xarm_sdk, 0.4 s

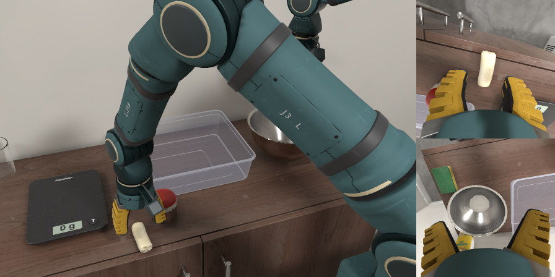R 564 63 1053, 0 0 -100, 0 100 0, 87. L 444 472 858, 0 0 -100, -8 100 0, 53. Camera -138 531 1438, 79 -28 -55, -33 -94 0
right.set_servo_cartesian([563.8, 62.7, 1052.9, 180.0, 0.1, 180.0])
right.set_gripper_position(848)
left.set_servo_cartesian([443.8, 472.3, 858.2, 180.0, 0.0, -175.5])
left.set_gripper_position(512)

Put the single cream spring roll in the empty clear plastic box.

right.set_servo_cartesian([563.7, 62.4, 1052.9, 180.0, 0.1, 180.0])
left.set_servo_cartesian([442.0, 472.5, 845.3, 179.9, 0.0, -175.4])
left.set_gripper_position(493)
